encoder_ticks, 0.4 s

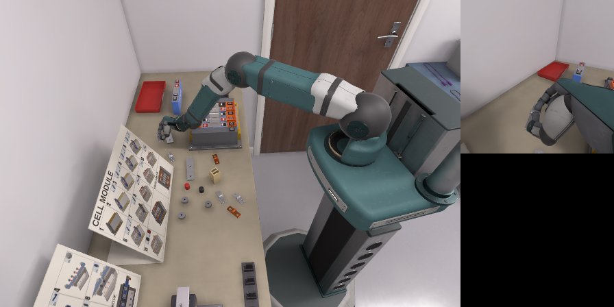R joints 47 81 68 -20 54, 590 -515 81, 63 3 -77, 5 -100 0, 0, tips 18 34 106, 19 55 108, 7 44 64. Torso joints 845. Base. Camera 495 425 936, -16 -65 -74, -97 25 -1
2583,2965,2819,1815,2659,0,18,34,106,19,55,108,7,44,64,845,0,0,2048

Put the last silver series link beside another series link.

2557,3118,2639,1841,2659,0,19,38,104,20,50,105,7,44,64,845,0,0,2048
